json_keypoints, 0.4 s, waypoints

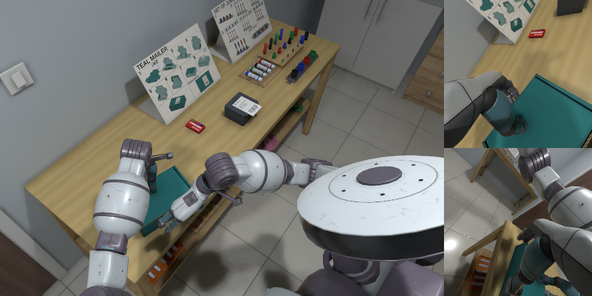R 557 37 913, 30 -5 -95, 19 98 1, 119, tips 21 -14 152, 33 126 155, 9 130 154. L 762 7 861, -26 16 -95, -81 50 30, 51, tips 22 -23 153, 29 -97 154, 6 -91 154. Base. Camera 141 341 1920, 40 -47 -79, -74 -67 2
{"right": {"points": [521.1, 42.9, 1027.0, 544.5, -31.2, 912.1, 570.4, 105.3, 913.4], "thumb": [21.3, -13.5, 151.9], "index": [33.4, 126.2, 154.8], "middle": [8.6, 130.2, 154.4]}, "left": {"points": [792.3, -12.1, 975.5, 732.8, 24.7, 871.8, 790.2, -10.6, 850.4], "thumb": [21.6, -23.2, 153.3], "index": [29.4, -97.3, 154.5], "middle": [6.0, -91.2, 153.9]}, "base": [0.0, 0.0, 0.000]}

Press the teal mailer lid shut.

{"right": {"points": [520.0, 16.6, 1023.0, 553.5, -56.5, 913.7, 567.9, 69.3, 907.5], "thumb": [21.4, -4.6, 153.1], "index": [33.7, 119.0, 154.8], "middle": [8.9, 120.9, 154.3]}, "left": {"points": [795.1, -11.9, 1001.5, 739.5, 22.6, 896.0, 790.9, -9.2, 877.5], "thumb": [21.8, -26.0, 152.6], "index": [29.4, -92.1, 153.8], "middle": [6.0, -92.3, 153.9]}, "base": [0.0, -0.1, 0.000]}
